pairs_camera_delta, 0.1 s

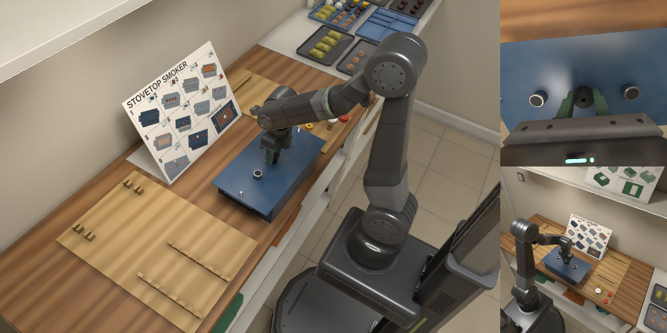R 71 -27 1273, -7 66 75, 56 -60 57, 34. Base. Camera 1036, 7 -66 -75

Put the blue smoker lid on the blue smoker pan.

position x=+0 y=+1 z=+0 rotation rx=+0.0 ry=+0.0 rz=+0.1 grip=+12 | base forward=+0 left=+0 turn_left=+0.0
